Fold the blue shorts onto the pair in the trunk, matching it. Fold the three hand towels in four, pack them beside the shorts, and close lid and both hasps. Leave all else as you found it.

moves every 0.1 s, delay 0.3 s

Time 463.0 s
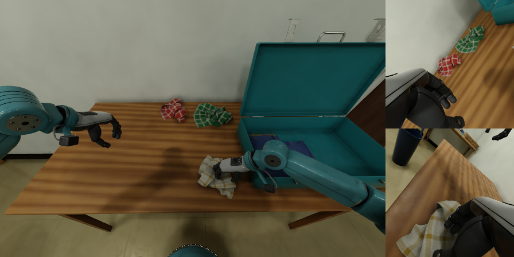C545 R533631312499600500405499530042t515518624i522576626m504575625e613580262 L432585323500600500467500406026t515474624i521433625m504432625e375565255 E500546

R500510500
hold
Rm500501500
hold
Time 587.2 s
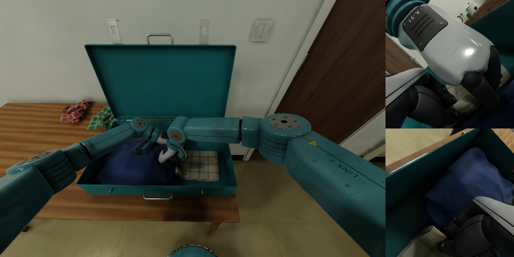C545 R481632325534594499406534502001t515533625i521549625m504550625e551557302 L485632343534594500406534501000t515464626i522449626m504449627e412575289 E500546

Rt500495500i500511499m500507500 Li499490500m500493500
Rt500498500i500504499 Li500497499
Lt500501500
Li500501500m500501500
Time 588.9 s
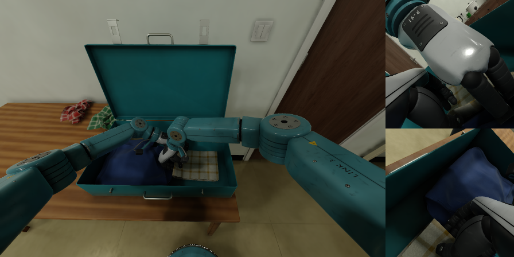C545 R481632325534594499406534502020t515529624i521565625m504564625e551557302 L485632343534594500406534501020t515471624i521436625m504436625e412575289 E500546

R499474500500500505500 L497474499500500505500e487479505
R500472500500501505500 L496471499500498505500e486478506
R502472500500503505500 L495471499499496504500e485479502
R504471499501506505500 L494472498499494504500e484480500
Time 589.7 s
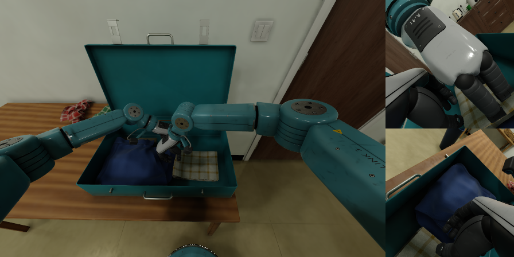C545 R481615324524597500403524506020t515529624i521565625m504565625e560548304 L482615342524597501403524496020t515471624i521436625m504436625e403562290 E500546

R518478497501509503500 L491477497499491503500
R520479497501508503500 L490479497499492502500
R521481497501508504500 L489480496499492502500
R523482497500508503500 L490482496499492502500
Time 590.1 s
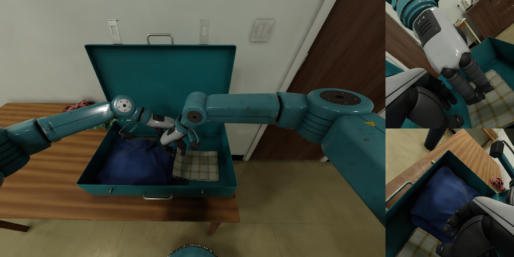C545 R486604324518598499404518520020t515529624i521565625m504565625e570542304 L479604341520598503404520482020t515471624i521436625m504436625e396554288 E500546

R524483496500507503500e529489491 L490483496499493502500
R524485497501507503500e528489490 L490485496499493502500
R525487497501507503500 L490486496499493502500e490486493
R526488496500506502500 L489488496500494502500e490486492
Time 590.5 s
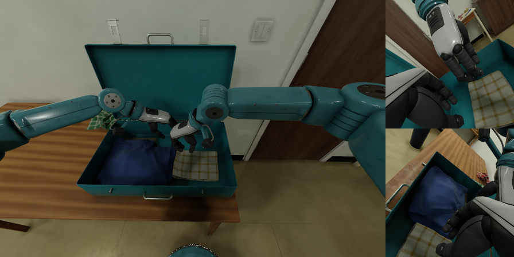C545 R495596322512599498406512532020t515529624i521565625m504565625e582538302 L474596340517599504406517471020t515471624i521436625m504436625e390548285 E500546

R527488496500506502500 L489488496500494502500
R527489496501506502500 L489489495499494502500
R527491496501506502500 L490490495499494502500
R527492497500506502500 L490491496499495501500
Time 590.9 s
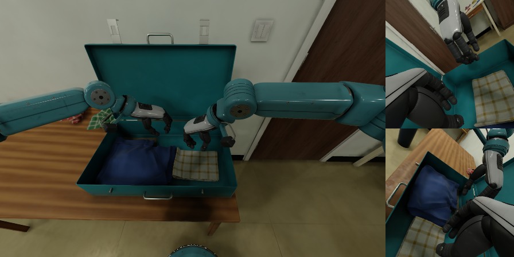C545 R505590321508600499409508541020t515529624i521565625m504565625e594535297 L470590338514599505409514461020t515471624i521436625m504436625e386542282 E500546

R528492497500505502500 L489492496500495501500
R528492496500505502500 L489493496500495502500
R527493496501505502500 L490494496499494502500
R525495497501505502500 L491494496499495501500
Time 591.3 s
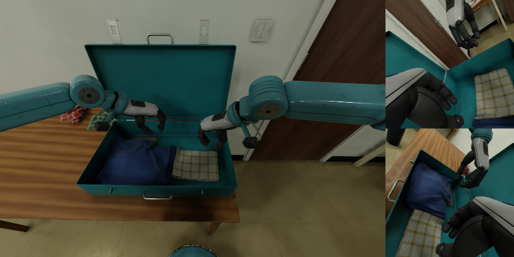C545 R516586319504600499413504549020t515529624i521565625m504565625e606534290 L465586336511599505412512453020t515471624i521436625m504436625e382539279 E500546

R522496497500504501500 L492496496500496501500
R518497497500503501500 L493497497500497501500
R513498498500502501500 L495498498499498501500
R507500499
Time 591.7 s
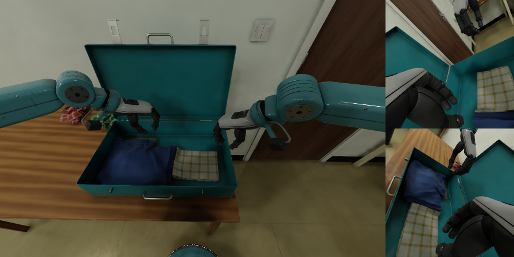C545 R528583318501600501417500556020t515529624i521565625m504565625e616534280 L461583334509600505416510447020t515471624i521436625m504436625e380537275 E500546

hold
hold
hold
R495505503500503500500t500497500i500502500m500503500
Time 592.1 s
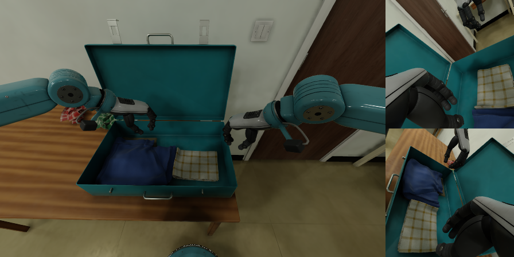C545 R533582317499600501419499558020t515529624i521565625m504565625e620534275 L459582333507600504418508444020t515471624i521436625m504436625e378537274 E500546

R490511506500506500500t500492500i500508500m500508500e491500511
R485518509500510500500t500486500i500513500m500513500
R482521510500512500500i500512500m500512500
R481524510500513500500t500492500i500508500
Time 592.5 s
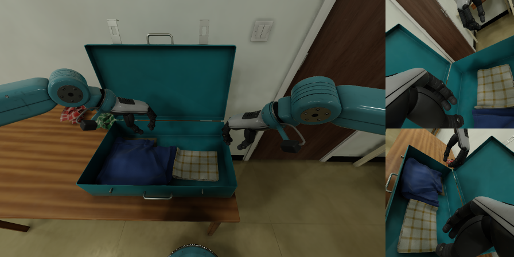C545 R532583318500600500420499561022t515528624i521566625m504566625e620535276 L459582333507600504418508444020t515471624i521436625m504436625e378537274 E500546

R483526510500513499500
R484527510500514500500
R484527509501514500500
R486528509501514500500
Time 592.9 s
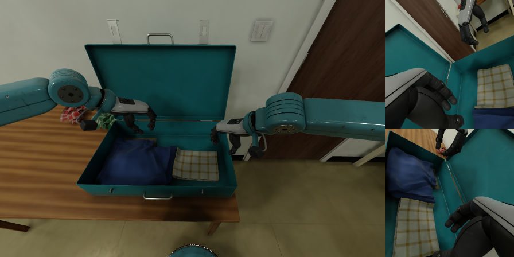C545 R525593322500600500432500573048t515516625i521579625m504579625e613538283 L459582333507600504418508444020t515471624i521436625m504436625e379537274 E500546

R488529508500514500500
R490530507500513500500e480518510
R492531507501512500500
R493531506501510500500
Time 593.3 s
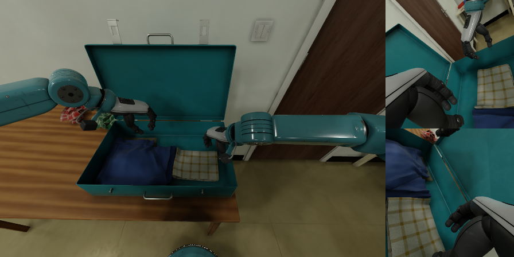C545 R519604326500600500448500586049t515515625i521579625m504579625e604546290 L459582333507600504418508444020t515471624i521436625m504436625e379537274 E500546

R494532505500508500500
R495532505500507500500
R496532505500507500500
R497529503501506500500e488516500
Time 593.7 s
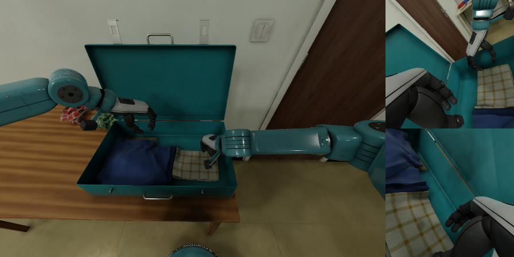C545 R515617329500600500463500593049t515515625i521579625m504579625e597554293 L459582333507600504418508444020t515471624i521436625m504436625e379537274 E500546

R498525502501505500500
R499520502500504500500
R500515501500503500500
R500508500
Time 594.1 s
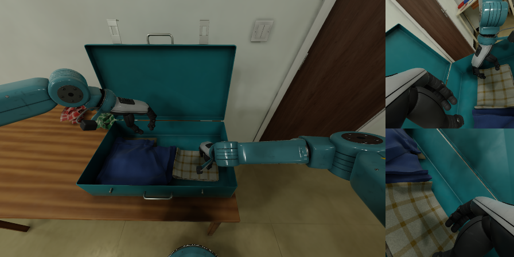C545 R514630330500600500472500596049t515515625i521579625m504579625e591563293 L459582333507600504418508444020t515471624i521436625m504436625e379537274 E500546

hold
hold
hold
R500501500
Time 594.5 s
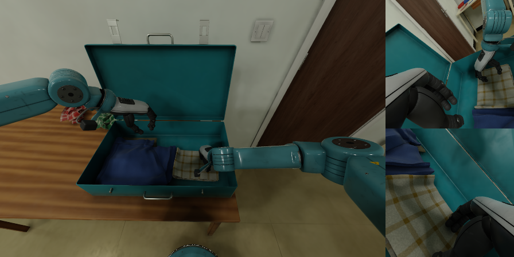C545 R513635331500600500475500597049t515515625i521579625m504579625e589566293 L459582333507600504418508444020t515471624i521436625m504436625e379537274 E500546

hold
R500502500
R500502500
R500502500
R500502500
R500502500
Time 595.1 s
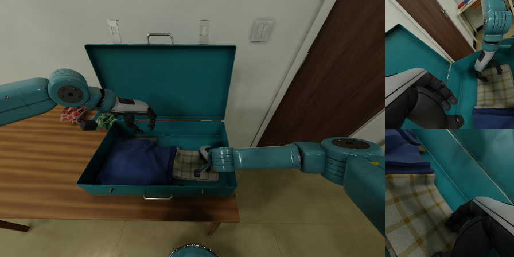C545 R513636331500600500475500597049t515515625i521579625m504579625e589567293 L459582333507600504418508444020t515471624i521436625m504436625e379537274 E500546

R500502500
hold
hold
hold
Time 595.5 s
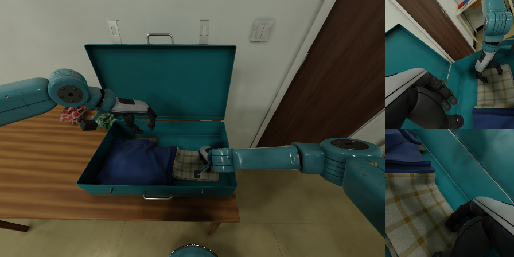C545 R513637331500600500475500597049t515515625i521579625m504579625e589567293 L459582333507600504418508444020t515471624i521436625m504436625e379537274 E500546

R502501500
R504501500
R505501500
R506501500
R506502500
R505502500t500499500
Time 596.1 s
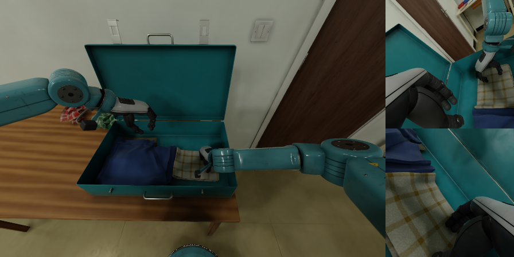C545 R514637331500600500475500597049t515515625i521579625m504579625e589567292 L459582333507600504418508444020t515471624i521436625m504436625e379537274 E500546

R506502500
R506502500
R506502499i500500501m500501501
R506502499
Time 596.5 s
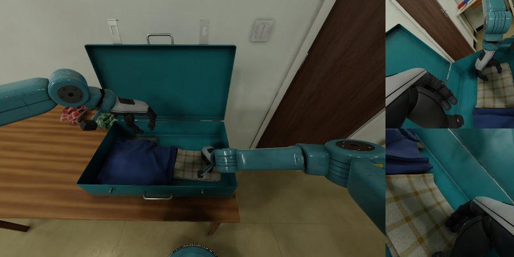C545 R516637331500600500475500597049t515515625i521579625m504579625e591567292 L459582333507600504418508444020t515471624i521436625m504436625e379537274 E500546

R505502500
R503502500
hold
hold
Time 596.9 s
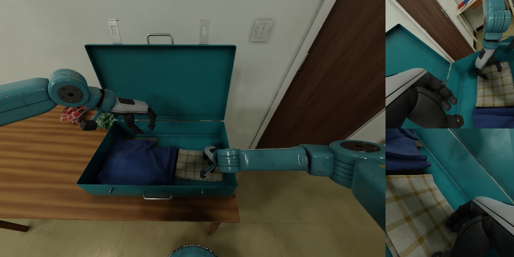C545 R518637331500600500475500597050t515514625i521579626m504580625e593567291 L459582333507600504418508444020t515471624i521436625m504436625e379537274 E500546

R500494500i500500499
R501486500
R500476500
R499471500m500499499
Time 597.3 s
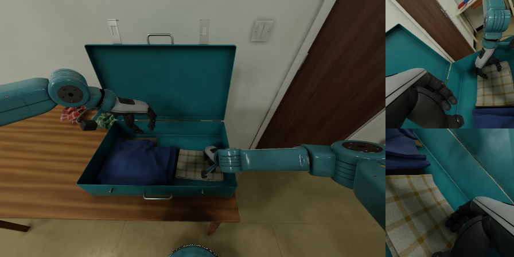C545 R519637331500600500475500597050t515514625i521579626m504580626e594567291 L459582333507600504418508444020t515471624i521436625m504436625e379537274 E500546

R499467500
R500467500e504481505
R501467500e504479505
R501468500499499500500
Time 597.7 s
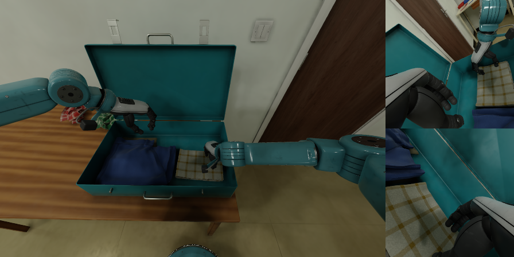C545 R519627331500600500476500597050t515514625i521579625m504579625e595563291 L459582333507600504418508444020t515471624i521436625m504436625e379537274 E500546

R504468499499498500500
R508469498500497500500
R512470497500497500500
R514472495500497500500
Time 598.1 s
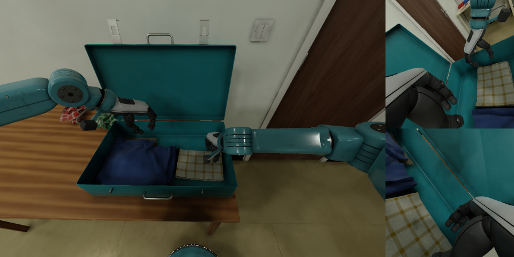C545 R519613331500600500475500597050t515514625i521579625m504579625e597555293 L459582333507600504418508444020t515471624i521436625m504436625e379537274 E500546

R516473495500497500500
R518474494500497500500e519481488
R520475494499497500500
R521476494499497500500
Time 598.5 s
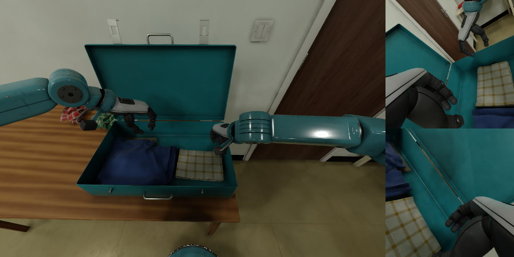C545 R524600329500600500470500595050t515514625i521579625m504579625e603548291 L459582333507600504418509444020t515471624i521436625m504436625e379537274 E500546

R520479494500497500500
R518483495
R514487496500499500500
R510491497499499500500
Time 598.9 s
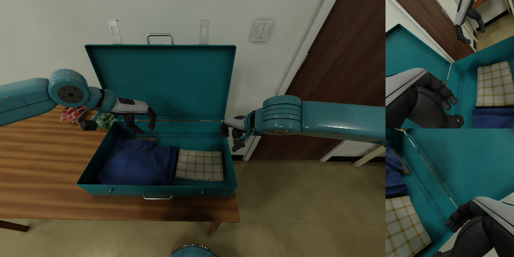C545 R533590327500600500466500594050t515514625i521579625m504579625e612541285 L459582333507600504418509444020t515471624i521436625m504436625e379537274 E500546

R506495498
hold
hold
hold
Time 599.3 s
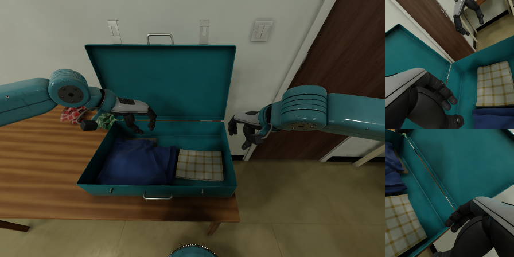C545 R538585325500600500464500593050t515514625i521579625m504579625e617538279 L459582333507600504418508444020t515471624i521436625m504436625e379537274 E500546

B500501500
B500506500
B500512500
L498500500 B500518499
B501525499
B501531499
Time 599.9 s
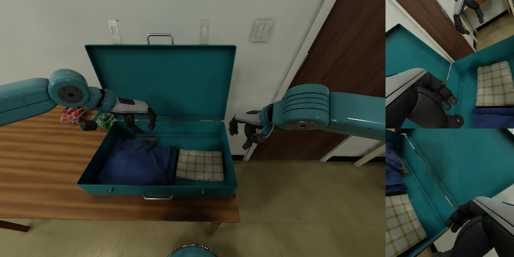C545 R538585325500600499464501593050t515514625i521579625m504579625e617538279 L459582333507600504418508444020t515471624i521436625m504436625e378537274 E500546

B500536499
B500541499
B501547498
B501552498
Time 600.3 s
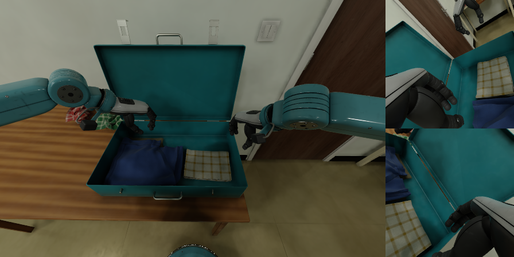C545 R538585325500600499464501593050t515514625i521579625m504579625e617538279 L459582333507600504418508444020t515471624i521436625m504436625e378537274 E500546

B501556498
B501559498
B501562498
B501566498
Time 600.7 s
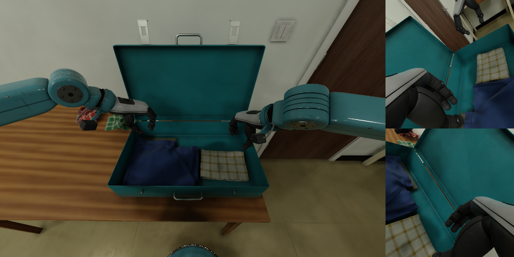C545 R539585325500600499464501593050t515514625i521579625m504579625e617538279 L459582333507600504418508444020t515471624i521436625m504436625e378537274 E500546

B501569498
B501571498
B501572498
B501572497
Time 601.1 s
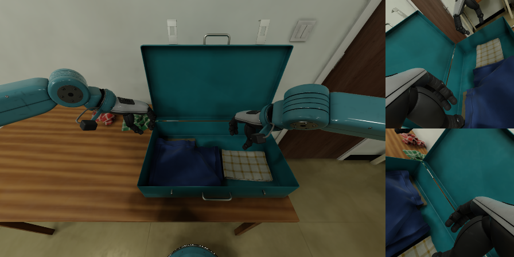C545 R539585325500600499464501593050t515514625i521579625m504579625e617538279 L459582333507600504418508444020t515471624i521436625m504436625e378537274 E500546

B501573497
B501573498
B502572498
B502571498
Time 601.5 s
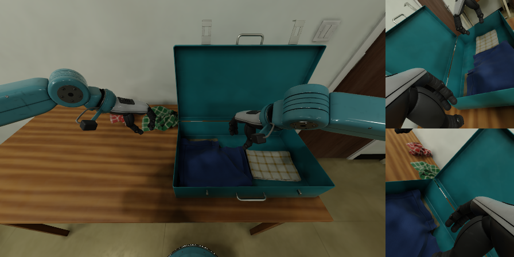C545 R539585325500600499464501593050t515514625i521579625m504579625e618538279 L459582333507600504418508444020t515471624i521436625m504436625e379537274 E500546

B501569497
B501567497
B501564498
B501560498
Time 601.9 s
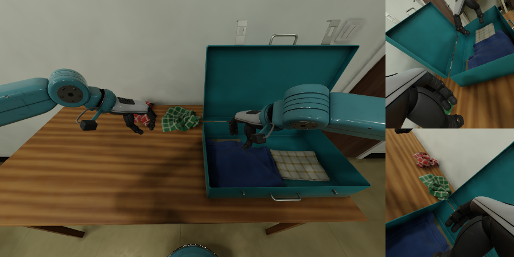C545 R539585325500600499464501593050t515514625i521579625m504579625e618538279 L459582333507600504418508444020t515471624i521436625m504436625e379537274 E500546

B501556498
B501552498
B500548499
B500543499
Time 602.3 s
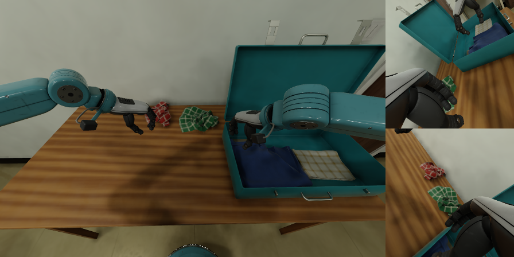C545 R539585325500600499464501593050t515514625i521579625m504579625e618538279 L459582333507600504418509444020t515471624i521436625m504436625e379537274 E500546

B501538499
B501532499
B500526499
B500520499
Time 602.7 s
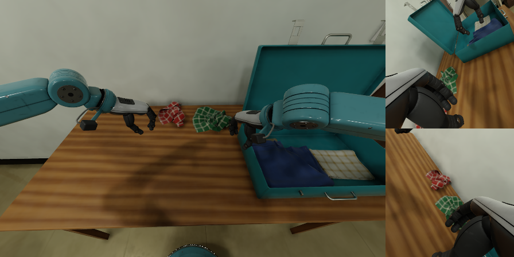C545 R539585325500600499464501593050t515514625i521579625m504579625e618538279 L459582333507600504418509444020t515471624i521436625m504436625e379537274 E500546

B500514499
B500508500
hold
hold
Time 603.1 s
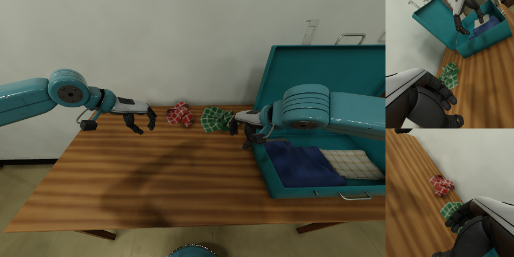C545 R539585325500600499464501593050t515514625i521579625m504579625e618538279 L459582333507600504418509444020t515471624i521436625m504436625e379537274 E500546

hold
hold
hold
R500502500e500505500 L500502500e499505500
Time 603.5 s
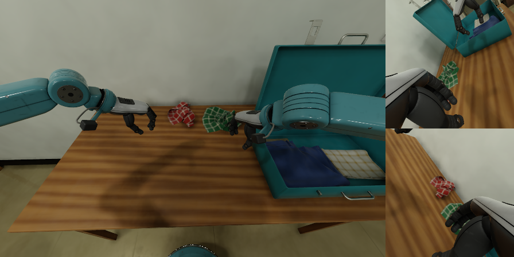C545 R539585325500600499464501593050t515514625i521579625m504579625e617538279 L459582333507600504418508444020t515471624i521436625m504436625e379537274 E500546

R500508500e500520502 L500508500e500519502
R500516501e499535504 L500517501e500534503
R500524501499500500500e499544505 L500524501499500500500e500542504
R500528501e498547505 L500528501e500544504
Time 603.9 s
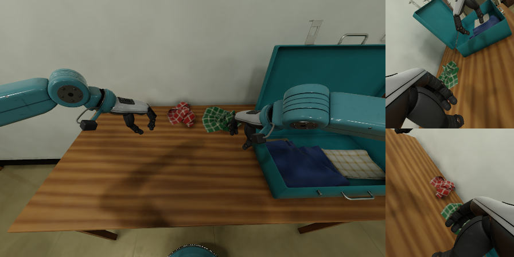C545 R539585325500600499464500593050t515514625i521579625m504579625e618539279 L459582333507600505418509444020t515471624i521436625m504436625e379537274 E500546

R500529500e498545505 L500528500e500542504
R500525500e498540505 L500525500e500538504
R499522500e498536505 L500522500e500534504
R500519500e498532506 L500520500e500531504
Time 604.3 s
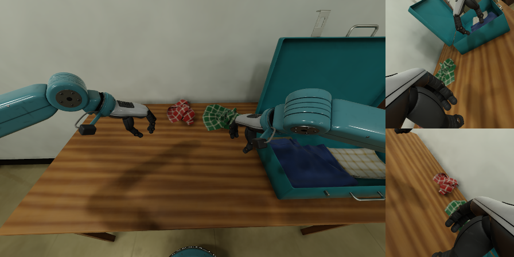C545 R539586322500600498464501593050t515514625i521579625m504579625e617548277 L459584330507600504418508444020t515471624i521436625m504436625e378545272 E500546

R500520500e498533506 L500520500e500531504
R500519499e497535506 L500519499e500533504
R500515499e496534508 L500514499e501531505
R500506499501500500500e496525506 Le501523504
